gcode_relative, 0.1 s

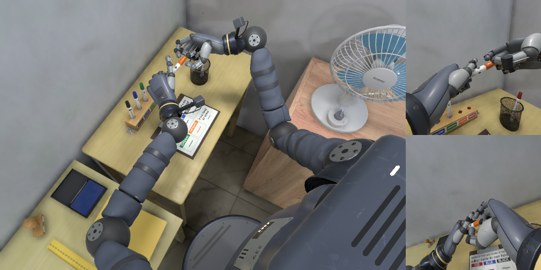R 593 -239 264, 10 92 -39, 100 -9 4, 14, tips 17 27 107, 17 67 108, 6 44 70, -10 40 62, -21 39 57. L 626 -224 187, 45 -71 -54, -82 -10 -56, 0, tips 60 -96 82, 23 -43 54, 5 -46 63, -12 -44 55, -30 -43 49. Base. Camera 192 112 869, 28 -34 -90, -72 -70 4

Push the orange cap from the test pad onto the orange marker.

T1 G91 G1 X0.0 Y2.7 Z-1.7 A0.0 B0.0 C0.0 S13.0
T1 M100 (middle) 0.0 0.0 1.2
T1 M100 (little) -0.5 -0.2 1.1
T2 G91 G1 X0.0 Y-2.4 Z1.4
